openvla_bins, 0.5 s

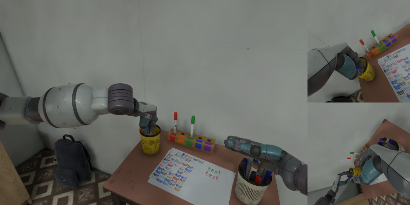R 235 123 517, -84 -23 49, 46 20 87, 40, tips 22 28 153, 34 88 154, 9 88 154. L -24 115 756, 4 82 58, -47 53 -71, 7, tips 21 -43 153, 33 -68 154, 9 -72 154. Base. Camera 595, -2 -89 -45

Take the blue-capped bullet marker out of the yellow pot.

128 128 128 128 128 128 86 128 128 128 128 128 128 128 128 128 125 67 91 126 127 127 0 128 126 127 128 129 128 128 129 127 128 128 128
